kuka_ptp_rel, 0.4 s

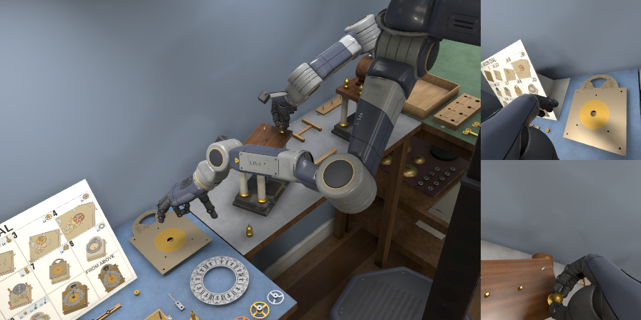R joints -22 57 -76 65 20 -104 114, 441 115 1038, 0 0 -100, 83 -56 0, 13, tips 15 34 124, 23 62 125, 6 61 125, -10 43 56, -22 42 51. L joints 89 59 -100 80 37 -45 39, 468 507 992, 0 0 -100, -87 -49 0, 96, tips 13 16 122, 22 -115 120, 4 -116 123, -14 -114 119, -21 -38 54. Torso joints 795. Base. Camera -210 1108 1889, 49 -60 -63, -80 -59 -7

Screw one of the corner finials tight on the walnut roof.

R: PTP_REL {A1 15.40, A2 -0.40, A3 -11.71, A4 16.11, A5 -1.54, A6 17.42, A7 -23.75}
R: GRIP(16.9)
R: SET_thumb({thumb_x -1.9, thumb_y -4.5, thumb_z 0.6})
R: SET_index({index_x 0.3, index_y 3.4, index_z 0.6})
R: SET_middle({middle_x -0.1, middle_y 4.3, middle_z 0.8})
L: PTP_REL {A1 0.11, A2 0.01, A3 -0.01, A4 0.32, A5 -0.17, A6 -0.19, A7 0.16}
